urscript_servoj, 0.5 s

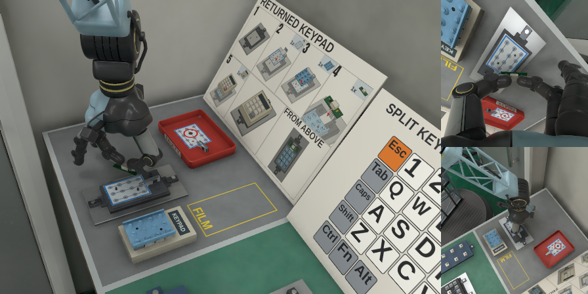R joints 25 38 34 117 -36 36 -64, 639 22 54, 0 0 -100, -13 99 0, 9, tips 0 -18 158, 30 95 176, 0 14 160, -30 100 174. Torso joints 473. Camera 178 -491 661, 65 42 -64, 57 -82 5
servoj([0.4401, 0.6660, 0.5943, 2.0340, -0.6277, 0.6271, -1.1254])
rq_move(241)
set_thumb([0.000, -0.018, 0.158])
set_index([0.030, 0.095, 0.176])
set_middle([0.000, 0.014, 0.160])
set_ring([-0.030, 0.100, 0.174])
set_torso([0.473])

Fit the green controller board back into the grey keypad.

servoj([0.4087, 0.6566, 0.4986, 1.9978, -0.5343, 0.6163, -0.8806])
rq_move(255)
set_thumb([0.000, -0.014, 0.156])
set_middle([0.000, 0.010, 0.158])
set_ring([-0.030, 0.100, 0.175])
